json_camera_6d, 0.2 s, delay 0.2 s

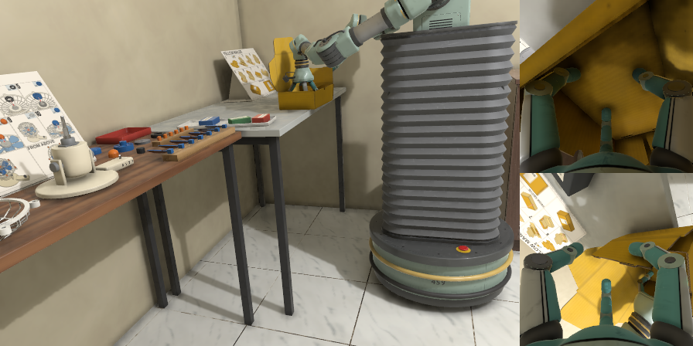R 285 -510 1889, -60 59 55, -6 64 -76, 75, tips 0 -46 147, 39 22 146, -39 23 146. L 194 -305 1756, 11 95 29, -88 -4 47, 85, tips 0 50 147, 43 -25 147, -44 -25 147. Base. Camera 1029, -10 -95 -30
{"right": {"position": [0.285, -0.510, 1.889], "rotation": [0.801, 0.489, 0.346, -0.064, 0.644, -0.763], "gripper": 0.075, "thumb": [0.000, -0.046, 0.147], "index": [0.039, 0.022, 0.146], "middle": [-0.039, 0.023, 0.146]}, "left": {"position": [0.194, -0.305, 1.756], "rotation": [-0.457, 0.309, -0.834, -0.883, -0.045, 0.467], "gripper": 0.085, "thumb": [0.000, 0.050, 0.147], "index": [0.043, -0.025, 0.147], "middle": [-0.044, -0.025, 0.147]}, "base": [0.000, 0.000, 0.000]}

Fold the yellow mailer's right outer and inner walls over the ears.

{"right": {"position": [0.248, -0.499, 1.864], "rotation": [0.838, 0.544, 0.025, -0.356, 0.582, -0.731], "gripper": 0.074, "thumb": [0.000, -0.045, 0.146], "index": [0.038, 0.022, 0.146], "middle": [-0.040, 0.023, 0.146]}, "left": {"position": [0.196, -0.291, 1.758], "rotation": [-0.454, 0.306, -0.837, -0.886, -0.051, 0.462], "gripper": 0.089, "thumb": [0.000, 0.050, 0.147], "index": [0.048, -0.024, 0.148], "middle": [-0.049, -0.022, 0.147]}, "base": [0.000, 0.000, 0.000]}
